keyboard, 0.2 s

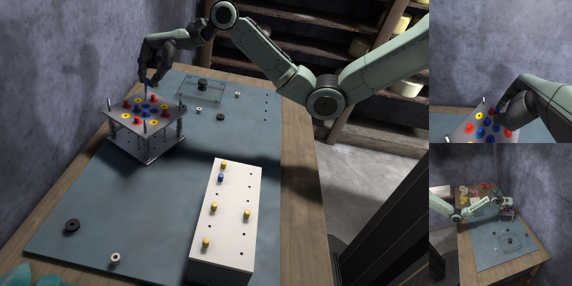R -134 403 703, -31 85 -43, -89 -10 45, 0, tips 17 42 149, 22 69 150, 8 53 81, -13 50 72. Base. Camera 1493, 8 66 75, 99 -12 0

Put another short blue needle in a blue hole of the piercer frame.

> a2 w4 k2 e6 l1
